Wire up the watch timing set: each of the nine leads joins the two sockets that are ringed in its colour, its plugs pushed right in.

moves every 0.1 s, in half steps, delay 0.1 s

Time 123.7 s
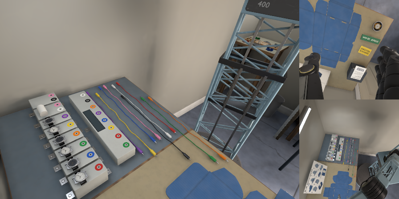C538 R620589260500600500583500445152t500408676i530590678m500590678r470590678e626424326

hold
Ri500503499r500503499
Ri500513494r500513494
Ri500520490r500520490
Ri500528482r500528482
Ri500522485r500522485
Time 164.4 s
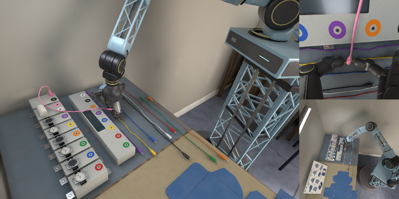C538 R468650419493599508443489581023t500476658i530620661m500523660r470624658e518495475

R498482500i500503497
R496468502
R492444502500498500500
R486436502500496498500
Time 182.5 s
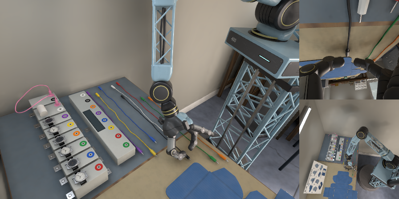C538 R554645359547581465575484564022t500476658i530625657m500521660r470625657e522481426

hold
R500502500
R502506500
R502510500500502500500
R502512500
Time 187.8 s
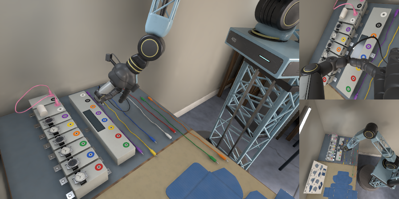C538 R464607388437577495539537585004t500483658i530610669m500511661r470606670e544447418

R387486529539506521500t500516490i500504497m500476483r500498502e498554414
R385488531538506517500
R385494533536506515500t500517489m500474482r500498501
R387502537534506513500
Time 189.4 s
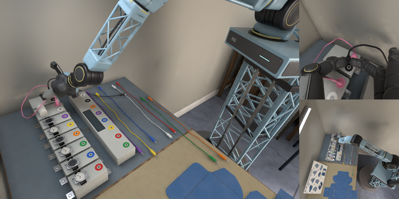C538 R400626417423557530539505592003t500484659i530609670m500511661r470597675e525496403

Rt500512493i500493504m500481488
Ri500499501r500498501
Ri500502498r500502499
Ri500501499r500503499
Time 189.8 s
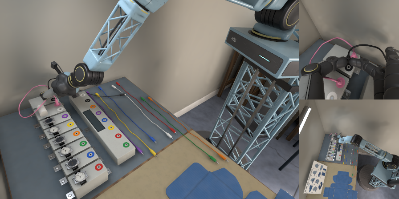C538 R400626418423557530539505592003t500484659i530602674m500510662r470591678e525496403

hold
Ri500496502
hold
R502504500502500502500
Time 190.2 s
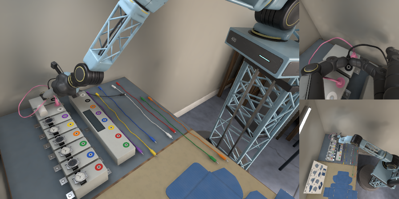C538 R400626418423557530539505592003t500484659i530602673m500510662r470593677e525496403

R510512496508500504500i500497501r500501500
R516520494512500506500
R510518494510500504500i500497501
R502512498i500496501
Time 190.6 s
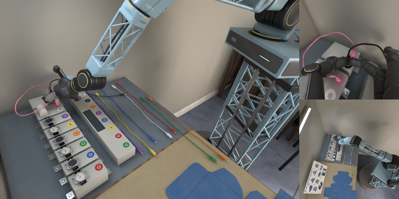C538 R402629417422553533539501592003t500484659i530598675m500510662r470595677e525499400

R500508502
R502508502
R500508500
R500506500
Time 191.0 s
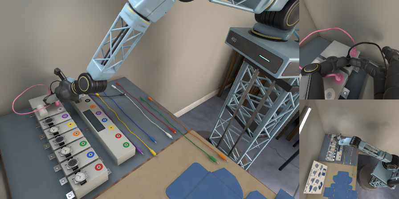C538 R402631417422552533539500592003t500484659i530595676m500510662r470595677e525502399

R500504500m500480487
Rt500515491m500477485
Rt500517489m500474482
Rt500519488m500471479
R500504500t500522485m500467474
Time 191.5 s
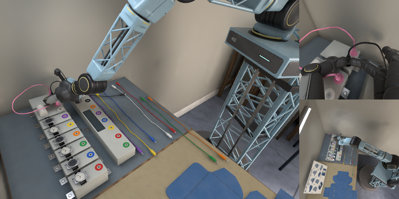C538 R402631417422552533539500592003t500484659i530595676m500511662r470595677e525502399

R500506500t500523484m500465472
R500510500
R500512500
R500512500
hold
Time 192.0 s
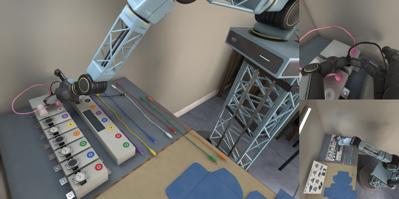C538 R402632417421552533539500592003t500484659i530595676m500511662r470595677e525503399

hold
R500512500
hold
R500514500
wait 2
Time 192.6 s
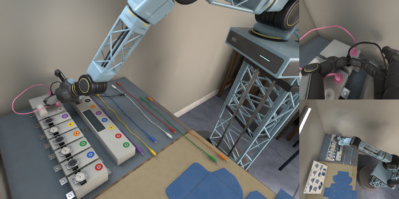C538 R402633417421552533539500592003t500484659i530595676m500511662r470595677e525503399

hold
hold
hold
R500506500t500521485i500503499m500468475r500503498
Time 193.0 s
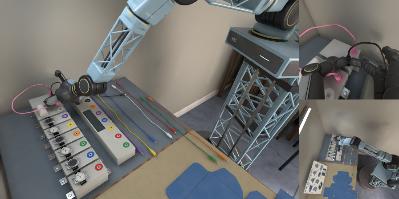C538 R402633417421552533539500592003t500484659i530595676m500511662r470595677e525504399

R500504500500500500500t500512491i500514493m500482486r500514492
R500502500t500501497i500519490m500499496r500517491
R500500500t500497498i500522486m500506498r500522486
R500494500i500518487m500507499r500518487
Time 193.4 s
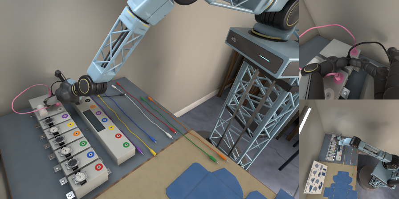C538 R402633417422552533539500592004t500484658i530609669m500511661r470609669e525504399

R500486500t500497500i500512490m500507500r500513489
R498480500t500497500m500503500
R494478502t500498500m500500501
R490484504t500500501m500499500
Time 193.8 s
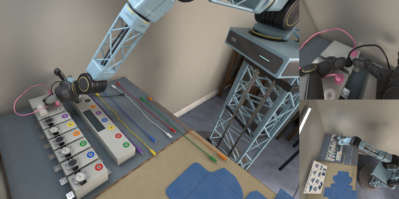C538 R402630417421552533539500592014t500481657i530624657m500518660r470624657e525502400

R488494506r500501500
hold
R496500502t500501500
hold
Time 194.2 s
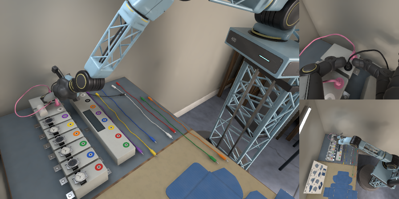C538 R400629418422552533539500592013t500481658i530624657m500517660r470626656e525501400

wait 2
Rt500502500m500498500
Rt500505500m500495500
hold
Rt500505500m500495500
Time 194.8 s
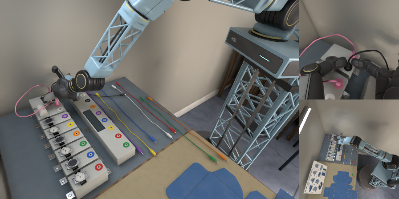C538 R400629418422552533539500592007t500484658i530624657m500514660r470625657e525501400

Rt500499500m500495500
R500502500t500500499m500499500
R500508500t500508495i500498503m500487493r500498502
R500514500t500516490i500495504m500477484r500494505
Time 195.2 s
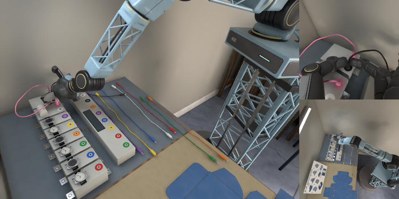C538 R400629418421552533539500592003t500485658i530624657m500511660r470625657e525501400

R500516500t500521486i500493506m500470476r500491508
R500520500i500492506m500470478r500492507
R500526502t500519488i500492506r500492506
R502530502i500492506m500471479r500492506
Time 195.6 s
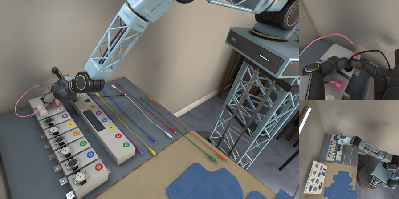C538 R399630418421552533539501592000t500488656i530617663m500510658r470617664e524503401

R504536500i500492505r500494504
R504540500t500518489i500492505r500498501
R506544500i500492505m500471480
R506546500i500492505r500502499
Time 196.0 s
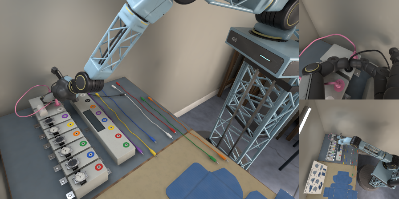C538 R399630418421552533539501592000t500488655i530607669m500510657r470605672e524504401

Ri500492505
Ri500491504
hold
hold
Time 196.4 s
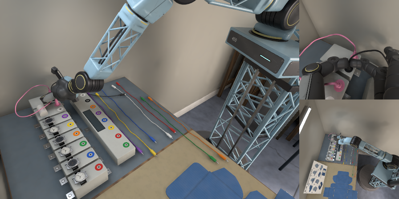C538 R398630418421552533539501592000t500488655i530597675m500510657r470606671e524504401

R504532500500500500500t500515492i500502500m500474484r500503498
R500520500t500505497i500514493m500488493r500505496
R498512500t500493502i500518490m500505501r500513490
R502504498t500489503i500520487m500511503
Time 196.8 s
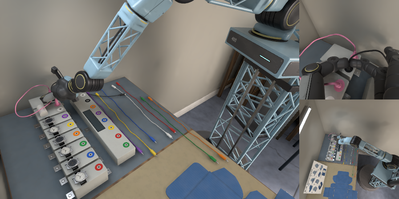C538 R399630418422553533539501592000t500487655i530603673m500510657r470608670e524503402

R514484492t500489504i500517488m500512504r500512491
R532458487t500490503i500513490m500511503
R564438484t500496501i500507494m500504501
R590438486t500499500m500500499r500505496
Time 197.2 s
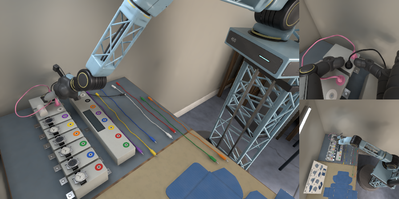C538 R403625416421552533539501592023t500476658i530623658m500522660r470619662e526498400

R602448509498502494500t500501500m500498500r500505495e538400491
R605462533496502488500e534404511
R600480561492502482500t500501500m500499500r500504496e523410539
R596494577491502478500
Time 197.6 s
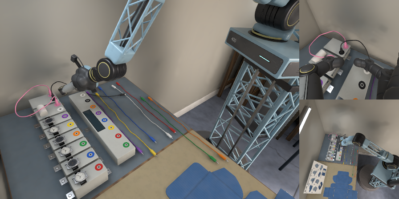C538 R424615418424556532539501592022t500476658i530625657m500521660r470620661e533477399

R590502584491502474500
R588506586491500474500
R588508590489500474500
R586510590489500474500
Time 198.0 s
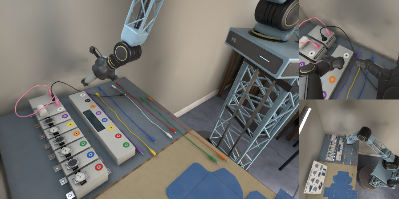C538 R443616435434570527539501592021t500476658i530625657m500521660r470621660e535462413

R580508584491500476500r500505496
R570508572493500480500
R553506555494502486500
R535506537496502490500r500501499
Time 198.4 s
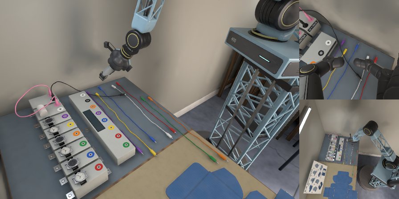C538 R459617451445580523540501592021t500476658i530625657m500521660r470624657e536453432

R516502516
hold
hold
hold
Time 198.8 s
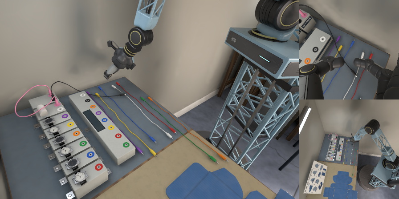C538 R462618454448582522540501592021t500476658i530625657m500521660r470625657e536451436

R508516502500498498500t500498500m500502500
R516530502502494494500
R516534502506484482500m500502500
R512528500509474470500
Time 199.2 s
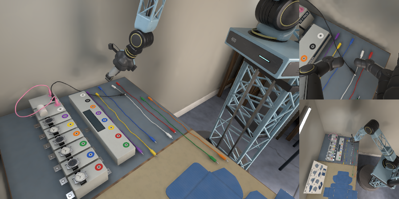C538 R465622454450584521538499593024t500475658i530625657m500522660r470625657e535453437

R510526498511470462500
R510524500511468460500
R508522500511468460500
R508520502511468460500
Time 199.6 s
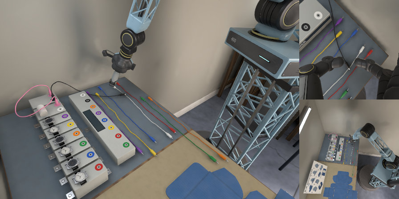C538 R467627454469593519514485598025t500475658i530625657m500523660r470625657e535457424

R506520500513470460500
R506522500513470460500e490556440
R508522500513468462500e487556458
R508522504513468462500
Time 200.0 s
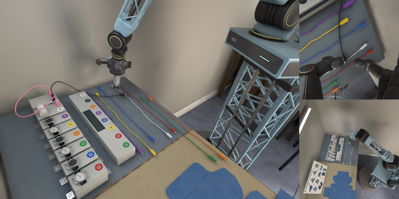C538 R469632454491597522486477596025t500475658i530625657m500523660r470625657e533468409

R508524500511470462500
R508524496511470460500
R508524500513468460500
R510526500513468462500
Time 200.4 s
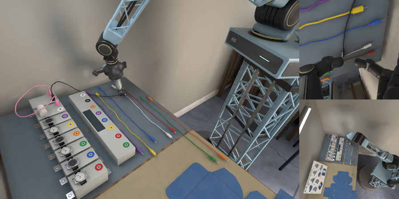C538 R471637454512595530458478588025t500475658i530625657m500523660r470625657e530480403

R512526498511472466500
R514526498509476470500
R516528500504486482500
R516528500
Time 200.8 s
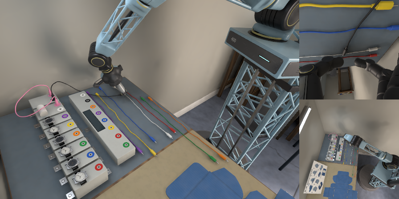C538 R474642454527588540437484576025t500475658i530625657m500523660r470625657e527493399

R510516500
R504506500500500500500
hold
hold
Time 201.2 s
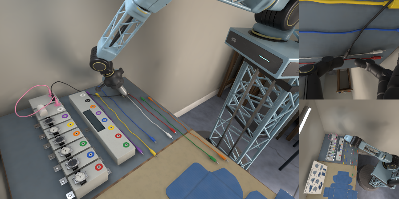C538 R476645455527587541436485576025t500475658i530625657m500523660r470625657e527496399

R500502500
R502506500500502500500
R504510500
R504512502
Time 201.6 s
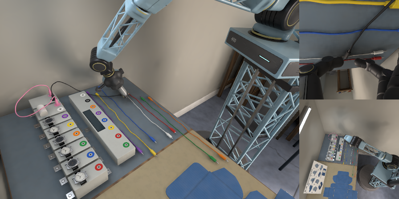C538 R476646454528587541437485576025t500475658i530625657m500523660r470625657e527497399

R502510500
R500510500
R500512500
R502512502
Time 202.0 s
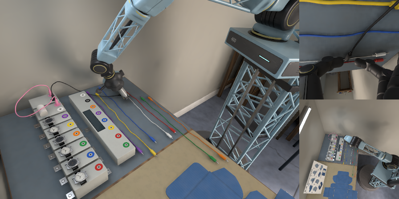C538 R476648454528587541437485576025t500475658i530625657m500523660r470625657e526499399

R500510500
R500510500
R500508500
R500500500
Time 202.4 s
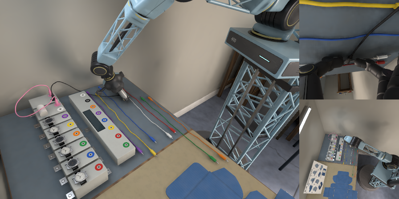C538 R476650454528587541437485576025t500475657i530625657m500523660r470625657e526501399

hold
hold
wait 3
R502500502t500501500m500499500
R502502502t500505500m500495500
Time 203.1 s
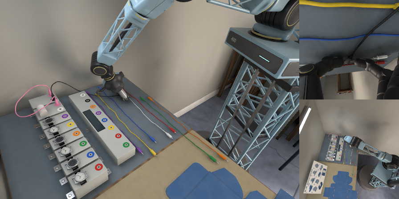C538 R476650454528587541437485576025t500475658i530625657m500523660r470625657e526500399

hold
R500502500m500495500
Rt500503500m500495500
R500504500t500503500m500495500
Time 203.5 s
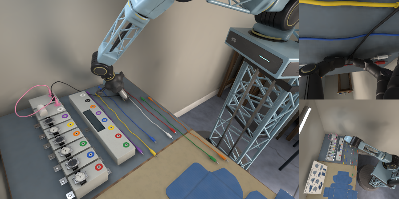C538 R476650454528587541437485576016t500479657i530625657m500518660r470625657e526501399

Rm500495500
Rt500503501m500495500
R498502502t500503501m500495500
Rt500499500m500499499
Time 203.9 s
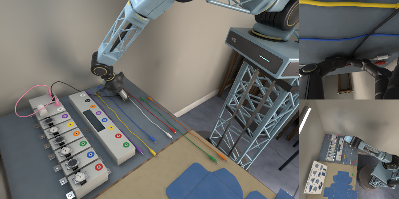C538 R476650454528587540437485576008t500482657i530625657m500513660r470625657e526501399

R500502502t500500499i500498502m500497498r500497502
Rt500501498i500493506m500496497r500494505
Rt500503499m500495498r500493506
Ri500492506m500495498r500492506
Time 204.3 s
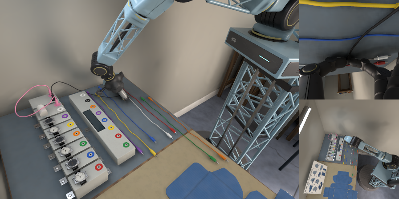C538 R476651455528587540437485576005t500482657i530623659m500511659r470622659e526501399

Ri500492506m500496499r500492506
Ri500492506r500492506
Rt500503499i500492505m500495498r500492505
Rt500504499i500492505m500494497r500492505
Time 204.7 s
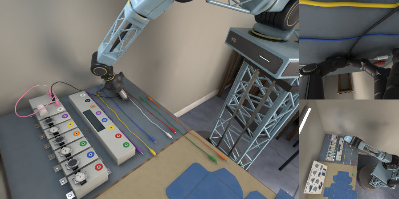C538 R476650454528587541437485576005t500483657i530613666m500511660r470613666e526501399

Rt500504498i500492505m500493496r500492505
Rt500505498i500492505r500492505
Ri500492505m500492496r500492505
Ri500492505r500494503
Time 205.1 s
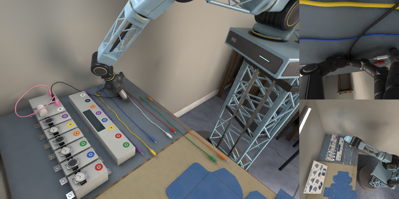C538 R476650455527587541437484576005t500483657i530608670m500511660r470604672e526501399

Rt500508496i500493504m500488494r500498501
R502496500t500509495i500497501m500486492r500503498
R502486500t500510495i500499500m500485492r500507496
R500468500i500501499m500484491r500508496
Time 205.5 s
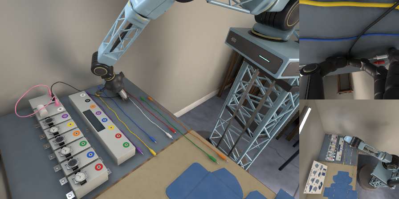C538 R476650455527587541437484576004t500483658i530606671m500511660r470599675e526500398

R498452500500502504500t500511494r500506497
R496432498502504518500i500499501m500483489r500500499
R496420494505504534500i500494503m500484490r500497501
R492420488505504546500t500512492i500492504m500481488r500495502
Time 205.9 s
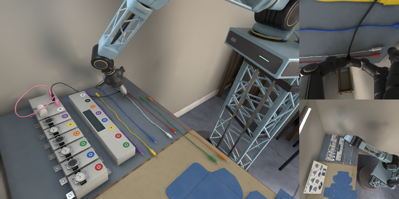C538 R476641455523588541439480577004t500483658i530606670m500511661r470606671e529491397

R486432482503504552500r500494503
R479444479499504552500t500513492i500498501m500480487r500496502
R473452475495502552500i500501500r500499501
R469462471491502552500t500514491i500503499m500479486r500502499
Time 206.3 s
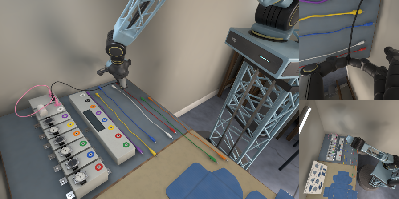C538 R472626452493590542452460578004t500483658i530599674m500511661r470600674e542474387

R467470471487502552500i500503498m500478486r500503499
R463478471481500550500t500515491i500502499m500478485r500502499
R461482469477498549500t500515490m500477484r500501500
R459486471473498547500m500476484e474464581
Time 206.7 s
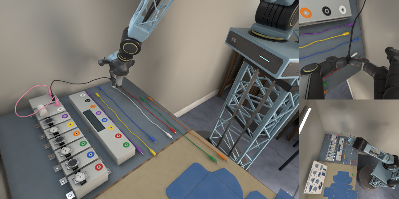C538 R464619445461585534470453583004t500484658i530602673m500511661r470603672e547464387

R459490469469498545500t500516489m500476483e464474593
R457494465465496541500i500499500m500475483r500499500e453488603
R455498467463494539500e447504609
R451502467459492537500t500517488i500499501m500474481r500499500e443522611
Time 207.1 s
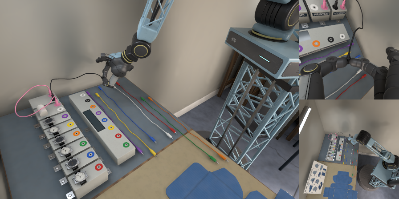C538 R455616438435574517483463591004t500484658i530602673m500511661r470602673e541459404

R451510465457490535500
R453528469453488531500t500518488i500498501m500473480r500498501
R459548475453488525500
R463564479459488519500t500519487i500498501m500472479r500498501e437596606
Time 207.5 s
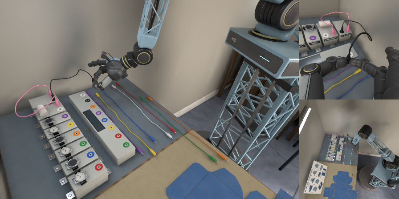C538 R445618430418557494484486598004t500484658i530601673m500511661r470601673e529466424

R467566479472490513500e450596579
R473550479484494508500t500519486i500498501m500470478r500498501
R478530481
R488512490t500520485i500497501m500469476r500497501
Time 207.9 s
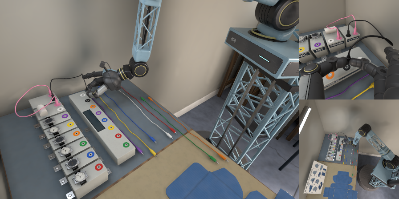C538 R438629426414546479479505598004t500484658i530599674m500511661r470599674e520483439

Rt500519486i500497501m500471478r500497502
Rt500516489i500494502m500476483r500494503
Rt500513491i500492503m500480487r500492504
R502504500502500500500t500510493i500495502m500484490r500494502
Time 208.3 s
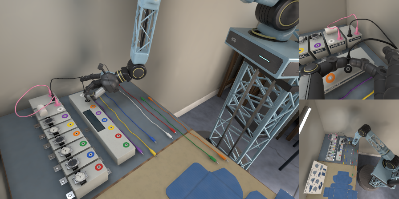C538 R436631425414546478478506597004t500484658i530595676m500511661r470596676e519485439

R508512500508498502500i500500501r500499500
R514520500514498504500i500503499r500502499
R512520500
R504514500
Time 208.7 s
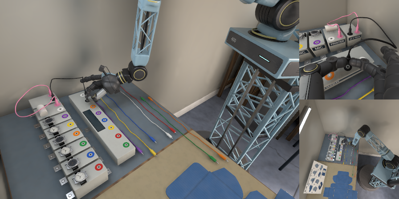C538 R438633425413545480477500597004t500484658i530592677m500511661r470591677e518487436

R500508502i500501499r500502499
R500506502
R500506500
R500506500
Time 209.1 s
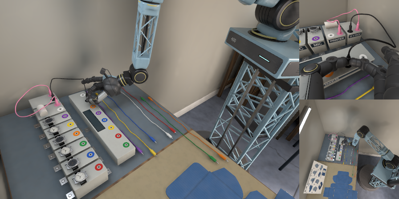C538 R438635425413545480478499597004t500484658i530593676m500511661r470593677e518490436

R500506500
Rt500513492i500501500m500481488
Rt500515490m500478485
Rt500517489m500475483
